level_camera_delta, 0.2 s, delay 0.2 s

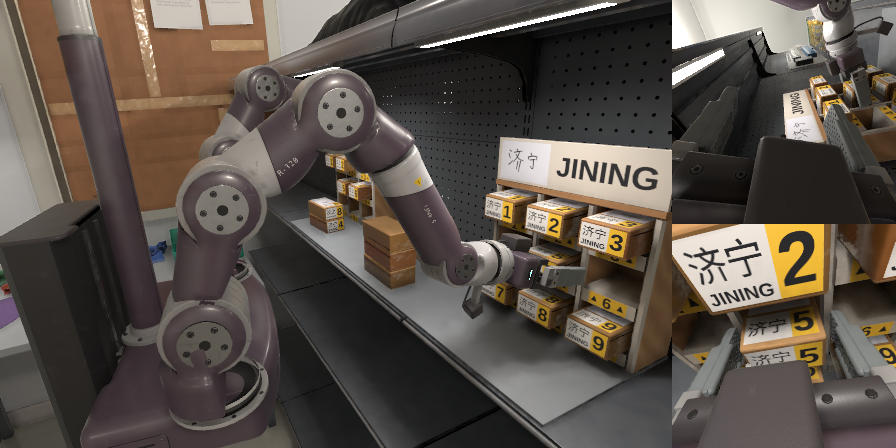R 346 292 601, 88 26 40, 41 0 -91, 91. L 121 112 781, 35 5 -94, 34 92 18, 91. Base. Camera 423, -2 31 95, 100 6 0

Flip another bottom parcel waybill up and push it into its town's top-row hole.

R472500487500500501500 L500500500 B500500500
